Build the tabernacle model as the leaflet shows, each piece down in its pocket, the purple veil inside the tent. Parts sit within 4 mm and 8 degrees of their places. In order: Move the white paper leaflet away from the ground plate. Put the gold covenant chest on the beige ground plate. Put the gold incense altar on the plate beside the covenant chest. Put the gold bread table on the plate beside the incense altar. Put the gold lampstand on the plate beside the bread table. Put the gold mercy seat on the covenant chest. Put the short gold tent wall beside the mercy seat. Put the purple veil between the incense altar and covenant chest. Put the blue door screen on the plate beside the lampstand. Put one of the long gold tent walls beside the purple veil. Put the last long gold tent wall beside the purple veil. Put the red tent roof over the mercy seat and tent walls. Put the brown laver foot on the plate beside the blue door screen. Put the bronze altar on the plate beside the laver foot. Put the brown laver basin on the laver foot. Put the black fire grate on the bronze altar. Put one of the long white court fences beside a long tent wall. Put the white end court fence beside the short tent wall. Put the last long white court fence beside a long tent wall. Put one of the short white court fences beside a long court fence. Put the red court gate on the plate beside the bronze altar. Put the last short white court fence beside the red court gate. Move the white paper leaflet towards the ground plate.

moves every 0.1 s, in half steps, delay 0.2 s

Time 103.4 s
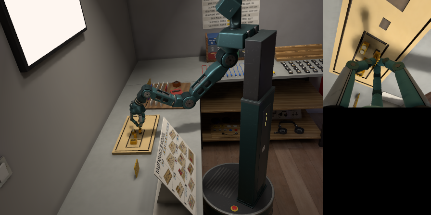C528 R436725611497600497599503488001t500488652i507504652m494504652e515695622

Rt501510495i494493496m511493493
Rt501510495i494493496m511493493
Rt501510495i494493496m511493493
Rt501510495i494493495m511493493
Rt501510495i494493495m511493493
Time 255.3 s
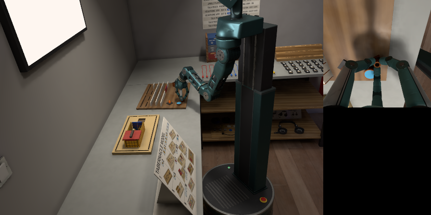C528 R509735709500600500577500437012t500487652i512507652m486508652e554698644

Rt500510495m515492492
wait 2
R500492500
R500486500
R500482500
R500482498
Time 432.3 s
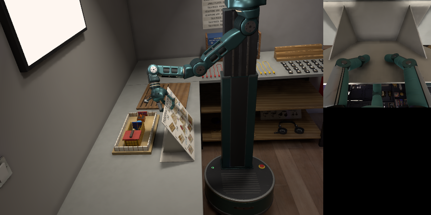C528 R489691593551586497551473582025t500471653i525515653m495503644e534642620

R485478501
R477468500
R468464501
R467458502
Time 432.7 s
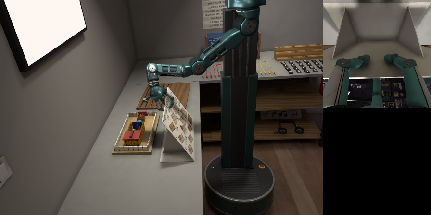C528 R487688593551586497551473582025t500472653i525514653m495503644e532640620

R469454503m501499499
R475458503m502499498
R479466502
R485476501t500501500m492505504
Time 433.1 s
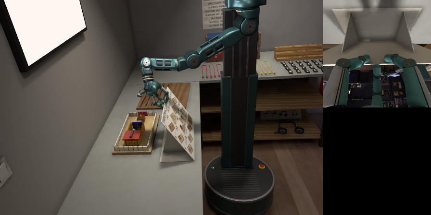C528 R480679594551586497551473582026t500472653i525514653m494503645e526629619

R492482501m486508507
R496490501i499499500m485509507
Ri499499499m489506504
R500500500m494504502
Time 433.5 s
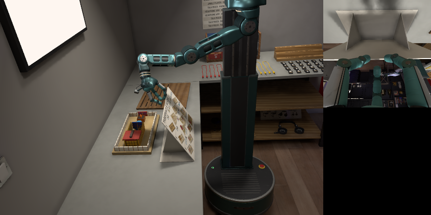C528 R477674594551586497551473582032t500472653i525514653m486508649e523622619

hold
Rt500498500i502501500m496502501
R501492497t500492500i507504500m492505501
R504482494500498500500t500487500i511507500m487507501
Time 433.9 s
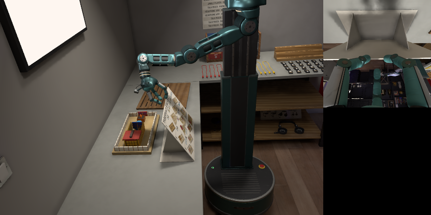C528 R477674594550586497551473582037t500472653i524514652m478513652e522621619

R513470484498494501500t500487500i512507500m488507500
R526460473496490500500
R540456455493486498500i504502500
R554460441490482497500
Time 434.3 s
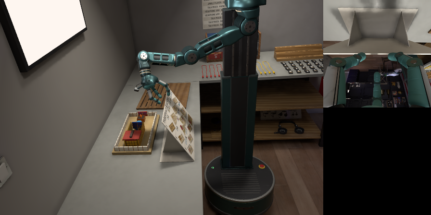C528 R479669592550586497549474584065t500458653i535520652m465520653e523622618

R561468436489482498500
R565474434489482498500
R567480434489484498500
R567484434489484500500
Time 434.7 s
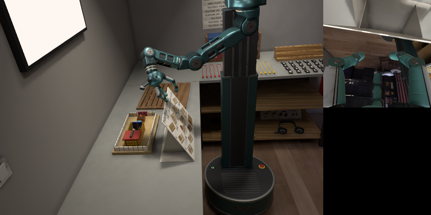C528 R490661579551586497537481591070t500457653i537522652m463521652e527629613

R565488434487486501500
R563492435487488501500
R554492445490488502500
R542492458494490500500
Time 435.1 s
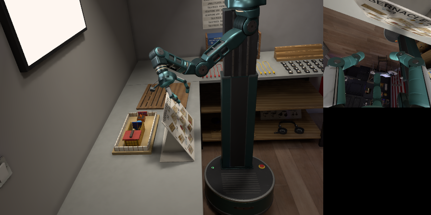C528 R505658565550586496527489596070t500457653i537522652m463521652e534637605

R530494471496492500500
R523496481496494500500
R513498489
hold
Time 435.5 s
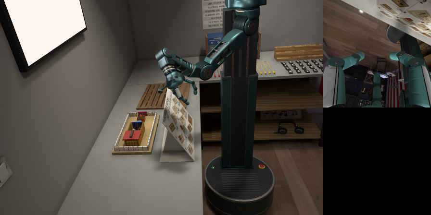C528 R513656556550587495520494598070t500457653i537522652m463521652e538640600

hold
hold
hold
hold
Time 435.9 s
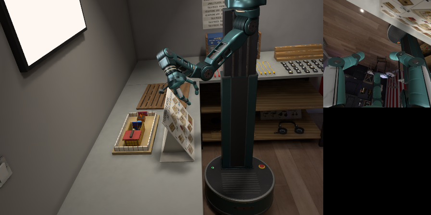C528 R514656555550587495519495598070t500457653i537522652m463521652e539641600

hold
hold
hold
hold
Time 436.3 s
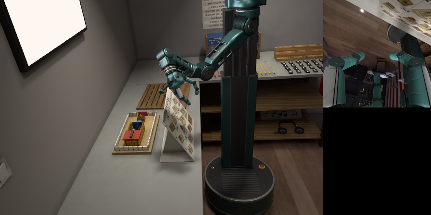C528 R514656555550587495519495598070t500457653i537522652m463521652e539641600

hold
hold
hold
hold
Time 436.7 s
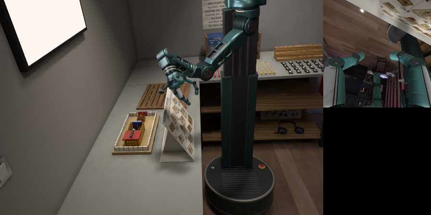C528 R514656555550587495519495598070t500457653i537522652m463521652e539641600

done
